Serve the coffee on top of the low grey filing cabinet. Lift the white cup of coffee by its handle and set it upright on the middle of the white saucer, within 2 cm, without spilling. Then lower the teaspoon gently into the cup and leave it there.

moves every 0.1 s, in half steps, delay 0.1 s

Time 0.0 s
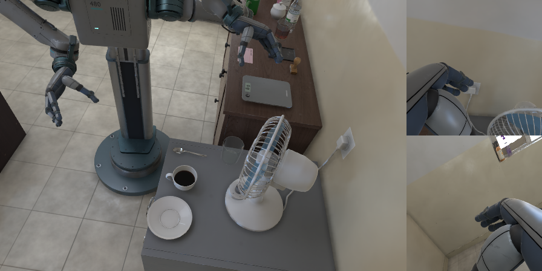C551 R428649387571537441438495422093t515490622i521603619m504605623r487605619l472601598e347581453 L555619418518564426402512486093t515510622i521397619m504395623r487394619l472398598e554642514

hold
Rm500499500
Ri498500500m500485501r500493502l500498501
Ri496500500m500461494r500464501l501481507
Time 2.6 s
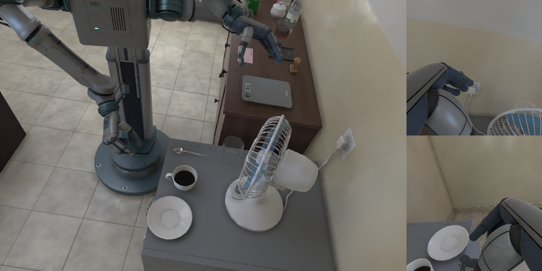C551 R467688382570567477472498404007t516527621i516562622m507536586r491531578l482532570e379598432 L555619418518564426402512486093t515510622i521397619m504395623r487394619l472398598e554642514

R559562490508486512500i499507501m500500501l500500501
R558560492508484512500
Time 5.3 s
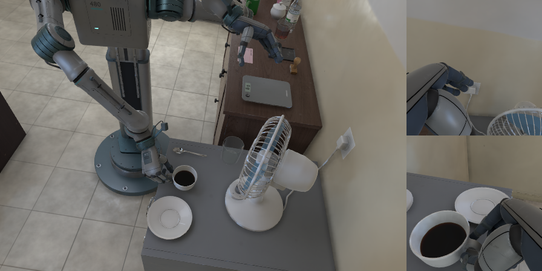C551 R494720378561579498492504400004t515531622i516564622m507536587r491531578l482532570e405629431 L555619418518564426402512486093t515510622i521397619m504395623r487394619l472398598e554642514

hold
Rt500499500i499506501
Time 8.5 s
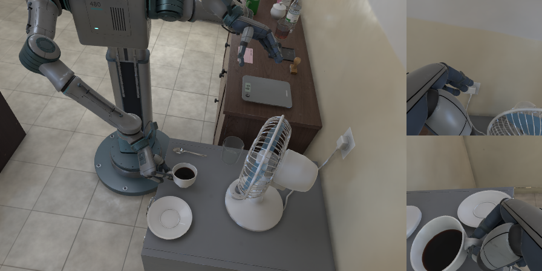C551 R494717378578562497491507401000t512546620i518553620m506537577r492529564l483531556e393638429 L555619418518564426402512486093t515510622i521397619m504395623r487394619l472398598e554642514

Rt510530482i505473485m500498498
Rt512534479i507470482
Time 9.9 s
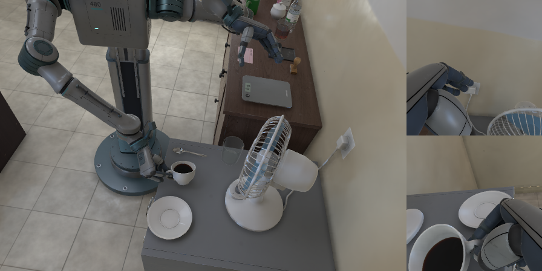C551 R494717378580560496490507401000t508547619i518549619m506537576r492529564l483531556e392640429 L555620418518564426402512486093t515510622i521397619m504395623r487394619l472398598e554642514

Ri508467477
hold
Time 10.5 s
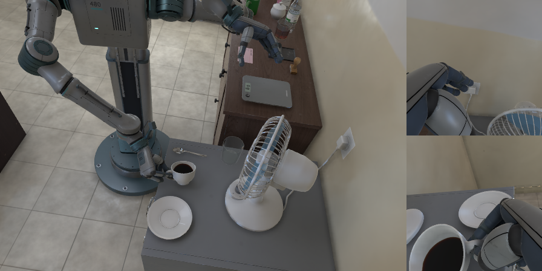C551 R494717378580560496490507401000t508547619i518549619m506537576r492529564l483531556e392640429 L555620418518564426402512486093t515510622i521397619m504395623r487394619l472398598e554642514

Rt515540471
hold
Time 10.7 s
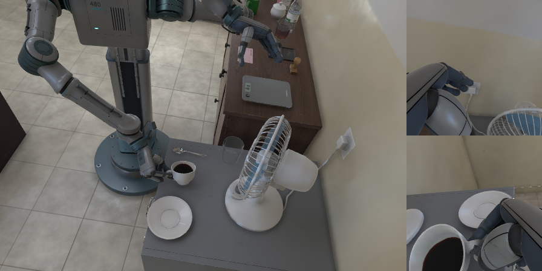C551 R494717378580560496490507401000t508547619i518549619m506537576r492529564l483531556e392640429 L555620418518564426402512486093t515510622i521397619m504395623r487394619l472398598e554642514

hold
R499498503506506499500
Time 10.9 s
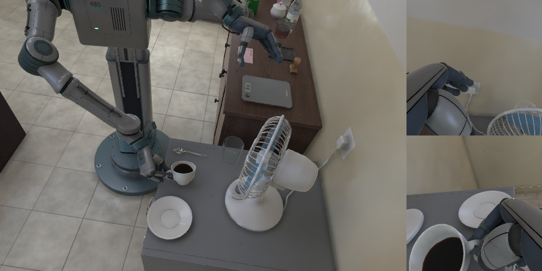C551 R494717378580560496490507401000t508547619i518549619m506537576r492529564l483531556e392640429 L555620418518564426402512486093t515510622i521397619m504395623r487394619l472398598e554642514

R498500505514512498500
R499500507521516497500
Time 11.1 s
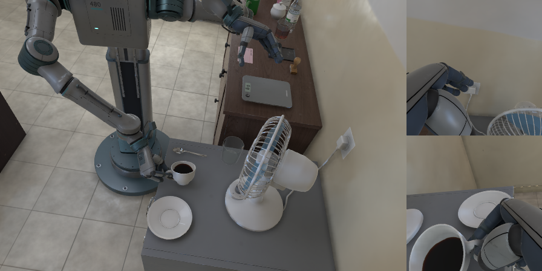C551 R494717378580560496489508401000t508547619i518549619m506537576r492529564l483531556e392639429 L555620418518564426402512486093t515510622i521397619m504395623r487394619l472398598e554642514

R499502512522518496500i508468478
R499500512524520495500
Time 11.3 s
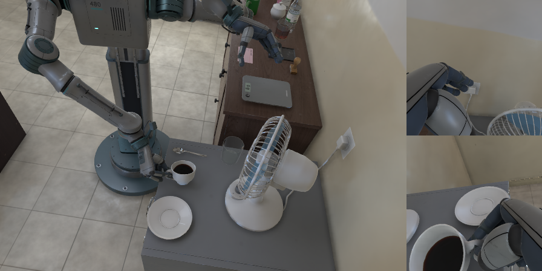C551 R494717379580560496483516403000t508547619i518549619m506537576r492529564l483531556e393638429 L555620418518564426402512486093t515510622i521397619m504395623r487394619l472398598e554642514

R498500510525522497500
R500500509525522497500
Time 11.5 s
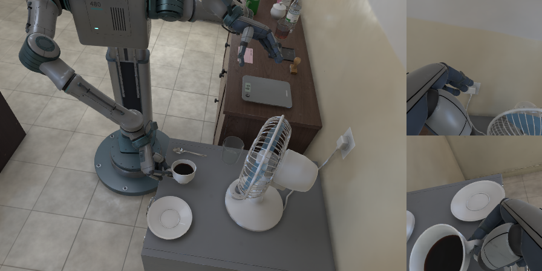C551 R494717380581559495476525406000t508547619i518549619m506537576r492529564l483531556e394636428 L555620418518564426402512486093t515510622i521397619m504395623r487394619l472398598e554642514

R498500510525520497500
R498500510525520497500
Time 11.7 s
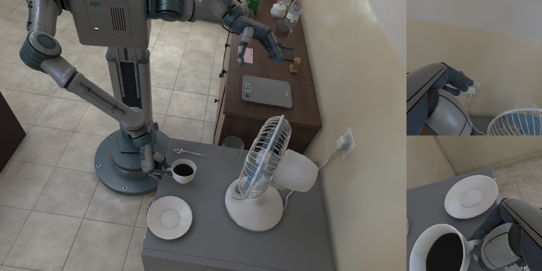C551 R493718381581558493468534411000t508547619i518549619m506537576r492529564l483531556e395634429 L555620418518564426402512486093t515510622i521397619m504395623r487394619l472398598e554642514

R498502510524520495500
R499500507521518497500
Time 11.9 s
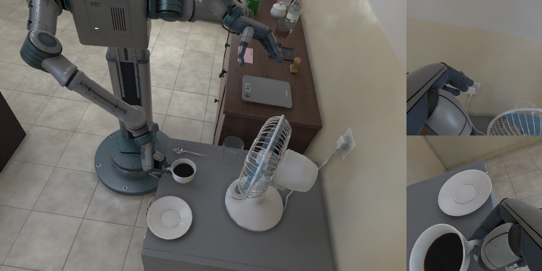C551 R493718382581558493462542418000t508547619i518549619m506537576r492529564l483531556e396633429 L555620418518564426402512486093t515510622i521397619m504395623r487394619l472398598e554642514

R498500505514514498500t516540470
R501498502508506498500
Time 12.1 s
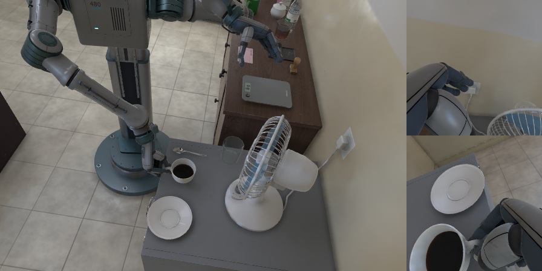C551 R493718383581558492457549424000t508547619i518549619m506537576r492529564l483531556e397633429 L555620418518564426402512486093t515510622i521397619m504395623r487394619l472398598e554642514

hold
R500498500500500500500
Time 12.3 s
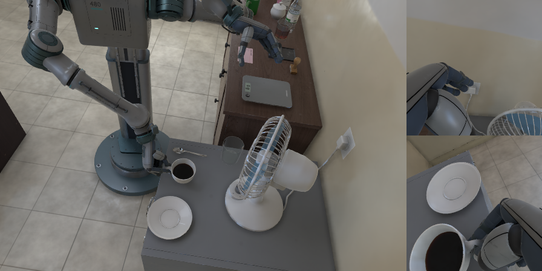C551 R493718383581558491455552427000t508547619i518549619m506537576r492529564l483531556e397633429 L555620418518564426402512486093t515510622i521397619m504395623r487394619l472398598e554642514

hold
hold
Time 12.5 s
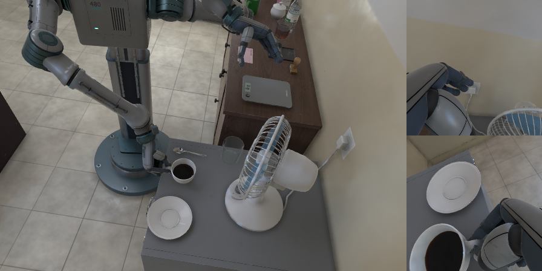C551 R493718383581558491455552427000t508547619i518549619m506537576r492529564l483531556e397633429 L555620418518564426402512486093t515510622i521397619m504395623r487394619l472398598e554642514

hold
hold
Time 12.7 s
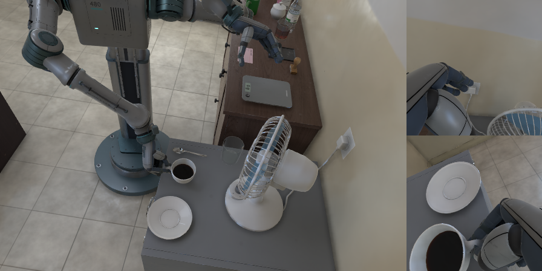C551 R493718383581558491455552427000t508547619i518549619m506537576r492529564l483531556e397633429 L555620418518564426402512486093t515510622i521397619m504395623r487394619l472398598e554642514

hold
hold
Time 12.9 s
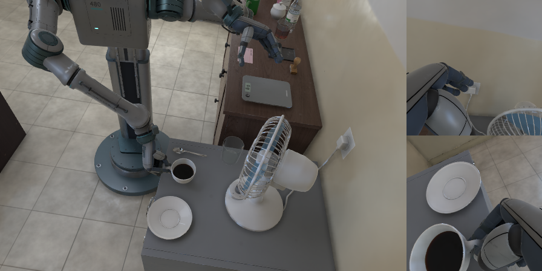C551 R493718383581558491455552427000t508547619i518549619m506537576r492529564l483531556e397633429 L555620418518564426402512486093t515510622i521397619m504395623r487394619l472398598e554642514

hold
R498492496
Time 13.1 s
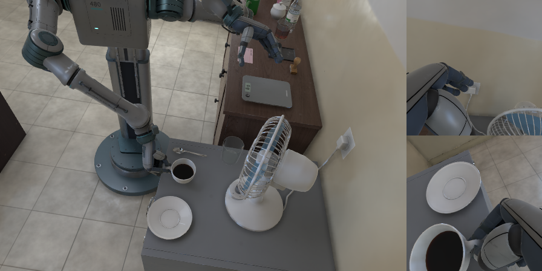C551 R493718383581558491455552427000t508547619i518549619m506537576r492529564l483531556e397633429 L555620418518564426402512486093t515510622i521397619m504395623r487394619l472398598e554642514

R495486489497502499500t517540469i508469479
R493480481496504497500
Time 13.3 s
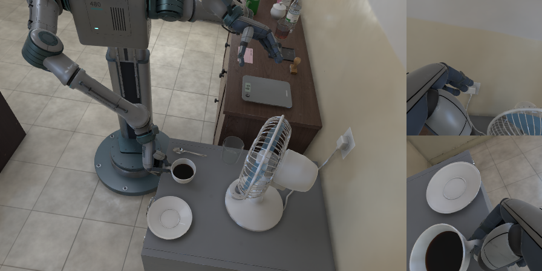C551 R493718383581558491455552427000t508547619i518549619m506537576r492529564l483531556e397632429 L555620418518564426402512486093t515510622i521397619m504395623r487394619l472398598e554642514

R493478475496506497500e490496498
R488476461495506498500e492500497
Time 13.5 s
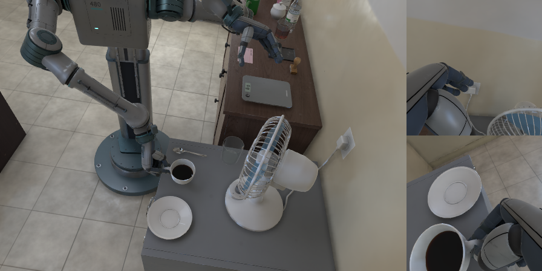C551 R492716381581558489454551427000t508548619i518549619m506537576r492529564l483531556e396631428 L555620418518564426402512486093t515510622i521397619m504395623r487394619l472398598e554642514

R484478452495506498500
R480482443495508498500
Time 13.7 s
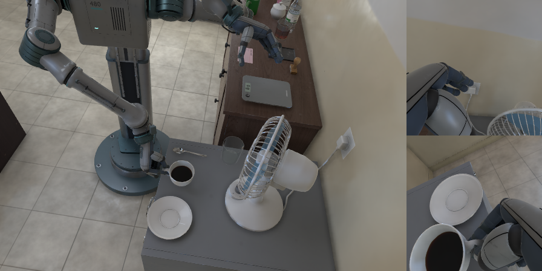C551 R491713377581557486453550427000t508548619i518549619m506537576r492529564l483531556e395631428 L555619418518564426402512486093t515510622i521397619m504395623r487394619l472398598e554642514

R480490439494508496500
R481498436496508495500
